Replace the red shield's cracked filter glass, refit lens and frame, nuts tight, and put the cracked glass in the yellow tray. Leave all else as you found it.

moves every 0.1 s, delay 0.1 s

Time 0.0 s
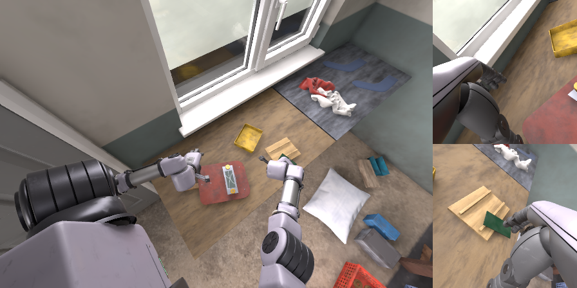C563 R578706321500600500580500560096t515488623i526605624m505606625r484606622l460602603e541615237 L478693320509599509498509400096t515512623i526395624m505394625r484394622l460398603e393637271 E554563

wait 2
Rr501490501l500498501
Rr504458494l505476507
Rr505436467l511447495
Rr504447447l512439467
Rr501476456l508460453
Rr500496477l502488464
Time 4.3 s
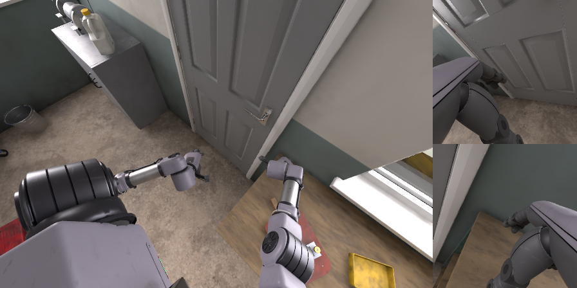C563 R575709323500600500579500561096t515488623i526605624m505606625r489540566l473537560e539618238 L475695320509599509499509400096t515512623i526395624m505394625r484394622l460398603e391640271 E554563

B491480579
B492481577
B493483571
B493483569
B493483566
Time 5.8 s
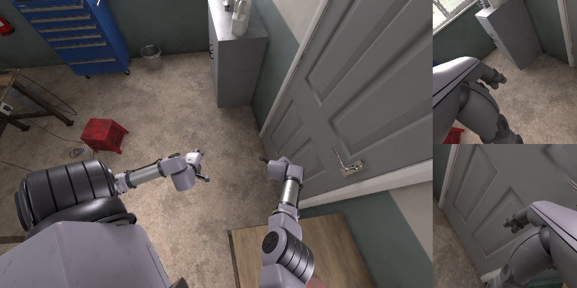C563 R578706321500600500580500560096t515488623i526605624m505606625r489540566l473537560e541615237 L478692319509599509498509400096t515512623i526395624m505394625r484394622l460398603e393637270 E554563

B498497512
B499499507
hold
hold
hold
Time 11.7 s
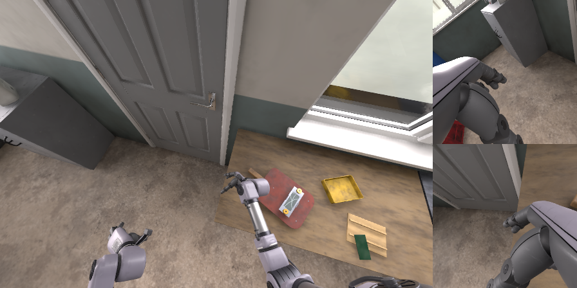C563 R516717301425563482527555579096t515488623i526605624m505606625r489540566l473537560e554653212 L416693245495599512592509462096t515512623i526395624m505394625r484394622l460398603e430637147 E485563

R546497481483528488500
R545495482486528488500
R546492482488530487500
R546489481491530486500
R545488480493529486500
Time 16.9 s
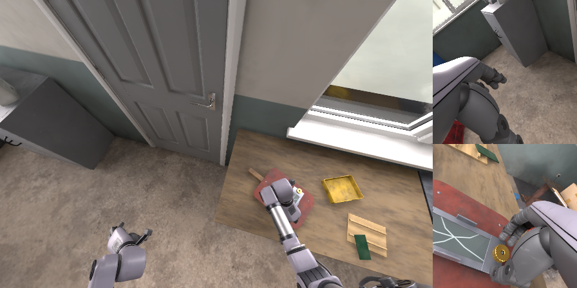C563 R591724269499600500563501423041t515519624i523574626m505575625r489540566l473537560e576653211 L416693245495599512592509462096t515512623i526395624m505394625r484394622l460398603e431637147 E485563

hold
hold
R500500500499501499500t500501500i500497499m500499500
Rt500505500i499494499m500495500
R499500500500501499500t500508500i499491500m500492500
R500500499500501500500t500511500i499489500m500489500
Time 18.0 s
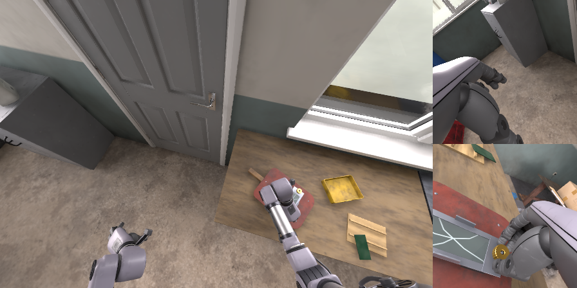C563 R591724269500600500560499420020t515528625i522564626m505563626r489540566l473537560e576653212 L416693245495599512592509462096t515512623i526395624m505394625r484394622l460398603e431637147 E485563

R500504501500496500500t503527490i499485495m500489494
R500504500500477500500t503524492i499487496m500490496r500500497
R500503500500456500500t503526490i499485495m500489495r500500497l500500498
R499503499500446500500t502529489i499483494m500488495l500500498
R499502500500443500500t501532486i498481493m500487494r500500497l500500498
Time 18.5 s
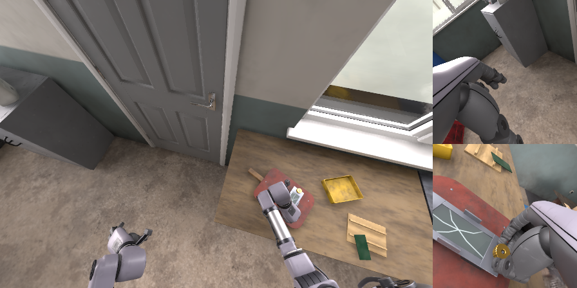C563 R591724269500600499582499442017t517530624i522563625m505560624r489540562l473537557e573652207 L416693245495599512592509462096t515512623i526395624m505394625r484394622l460398603e431637147 E485563

R499502500500443500500r500500497l500500498
R499502499500442500500l500501498
R499502499501443501500r500501497l500501498
R499502499501442501500
R499502499500443501500t502531487l500501498
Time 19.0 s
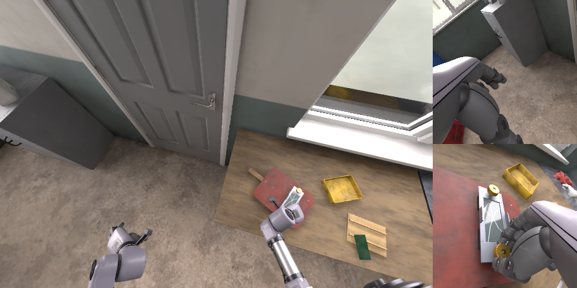C563 R591724269500600499591500541016t516531623i522563625m505561624r489540558l473538553e576645184 L416693245495599512592509462096t515512623i526395624m505394625r484394622l460398603e430637147 E485563

R499502499500443500500r500501499
R499502499501447501500
R499502499500450501500
R499502499500454501500m500485493r500501499l500501499
R500502499500458501500
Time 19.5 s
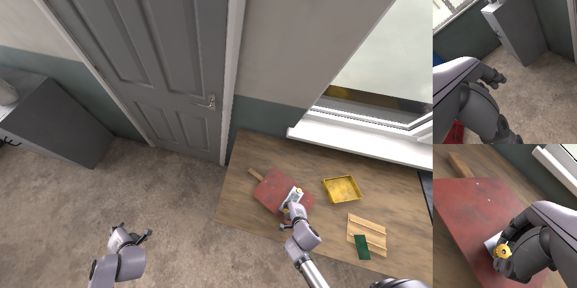C563 R591724269501600499517501599017t514531624i522563625m505562625r488542556l472539551e597635177 L416693245495599512592509462096t515512623i526395624m505394625r484394622l460398603e430637147 E485563

R500502499500461501500
R500502499500461500500
R500502499500460500500
R500503499499459500500
R500503500498456500500
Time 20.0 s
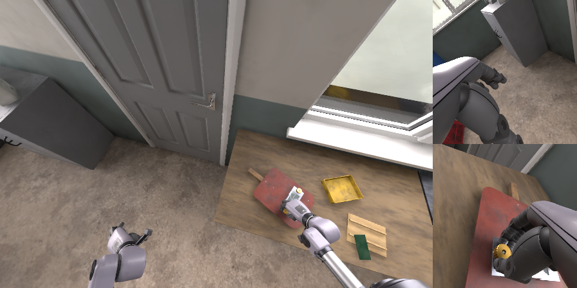C563 R591724269501600500447500585017t514530624i522562625m505561624r488543555l472540550e615628185 L416693245495599512592509462096t515512623i526395624m505394625r484394622l460398603e430637147 E485563

R499502499498452501500
R499502499499447501500
R499502500499444501500
R499502500499442501500
R499501500499443501500
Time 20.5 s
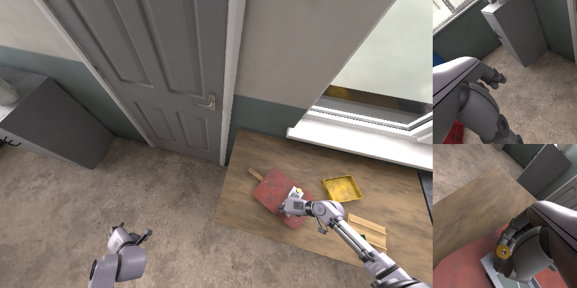C563 R591724269501600501401501511017t514530624i522562625m505561624r488543555l472540550e626627206 L416693245495599512592509462096t515512623i526395624m505394625r484394622l460398603e431637147 E485563

R499501500499443500500
R499500500499444500500
R499500500498443500500t505532486m500486494
R499499500498444499500
R498498500499457499500
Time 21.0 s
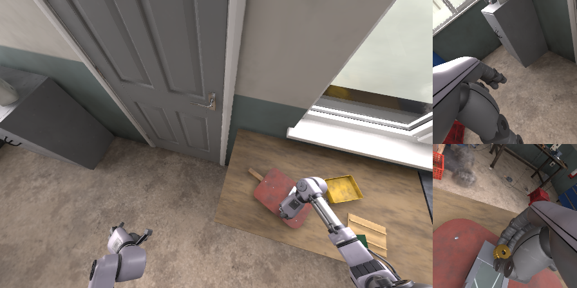C563 R591724269499600501439500420017t514530624i522562625m505561624r488543555l472540550e608642219 L416693245495599512592509462096t515512623i526395624m505394625r484394622l460398603e431637147 E485563

R498499499499478499500
hold
Rt504528489i499483494m500488495
Rt503522492i499486495m500491496r500501500
hold
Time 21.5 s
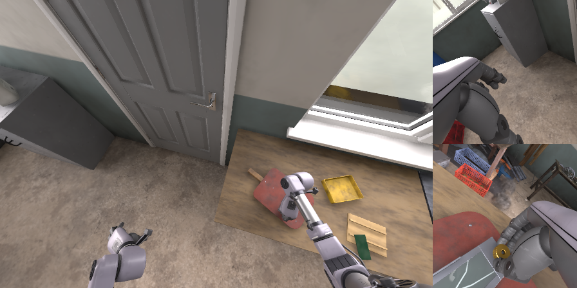C563 R591724269500600500474500403017t515530624i522563626m505561625r488543555l472540550e597648220 L416693245495599512592509462096t515512623i526395624m505394625r484394622l460398603e431637147 E485563

Rt502516495i499490497m500493497
Rt500505499i500497499m500498499r500499500
R501499501500499500500t500499500i500501500m500501500
hold
R500499500500500500500
R500499500t500499500i500500499m500500499
R501499500500505500500t500497500i500503500m500503500
R501500500500524500500t500493500i501507500m500508500r500499503l500499503
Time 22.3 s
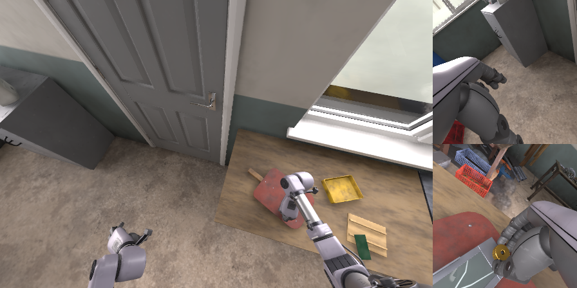C563 R591723269500600499474500403022t515528624i522565626m505563625r488542555l472540550e597648220 L416693245495599512592509462096t515512623i526395624m505394625r484394622l460398603e431637147 E485563

R501500500501545500500t500491500i501510500m500511500r500498506l501498505
R501500499500555500500r500497507l501498507
R500499499500557501500t500497500i500504500r500499506
R499500500501557501500r500500505l500500504
R500500500501557501500l500500502
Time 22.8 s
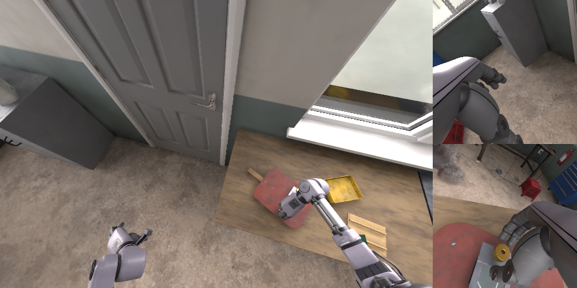C563 R591723269502600499416501446041t515519624i523575625m505575625r489540562l473538557e615637216 L416693245495599512592509462096t515512623i526395624m505394625r484394622l460398603e430637147 E485563

R500500499501557501500
R500500499501557501500r500500501
R500500499502554501500
R500500499502552500500
R499500499501549500500
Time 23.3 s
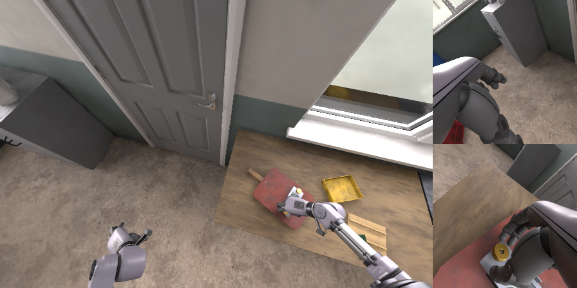C563 R591724269501600498410502543041t515519624i523575626m505575625r489540566l473538559e627625200 L416693245495599512592509462096t515512623i526395624m505394625r484394622l460398603e430637147 E485563

R498499500502544500500
R499499500502542500500
R499500499501541500500
R499501499501539499500
R498500500502539499500
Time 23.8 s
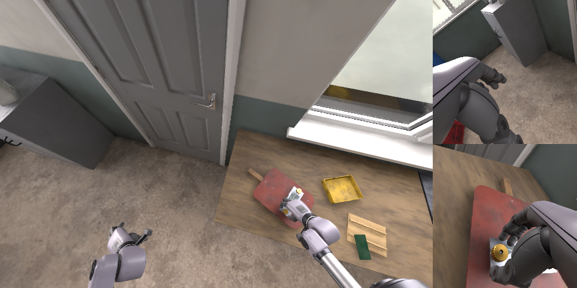C563 R591723269500600498470502595041t515519624i523575626m505575625r489540566l473538559e610630181 L416693245495599512592509462096t515512623i526395624m505394625r484394622l460398603e431637147 E485563

R498501500501543499500
R499501500501546499500
R499500501501550499500
R500500500501554499500
R499500500500556499500
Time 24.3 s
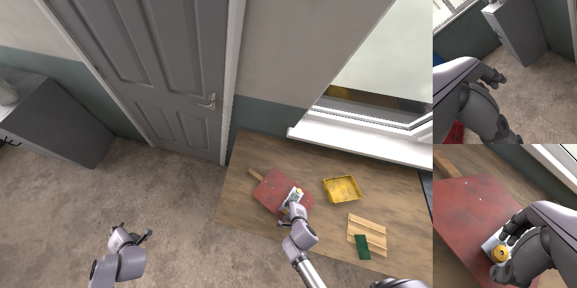C563 R591723269499600499548501588041t515519624i523575626m505575625r489540566l473538559e590638176 L416693245495599512592509462096t515512623i526395624m505394625r484394622l460398603e431637147 E485563

R499500500500556499500
R499500501500557499500
R500500500499557499500
R500500500499557499500
R499500500499558499500
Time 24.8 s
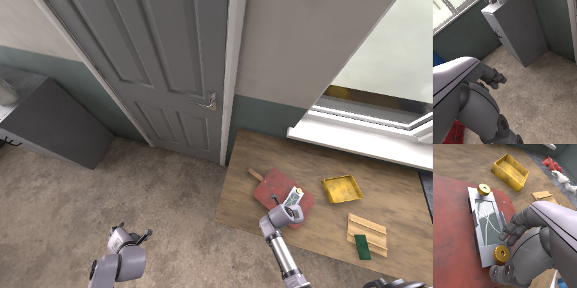C563 R591723269499600501600501506041t515519624i523575626m505575625r489540566l473538559e573648190 L416693245495599512592509462096t515512623i526395624m505394625r484394622l460398603e431637147 E485563

R499500500498557500500
R500499500498555500500
R501499500498536500500
R500499500498514500500
hold
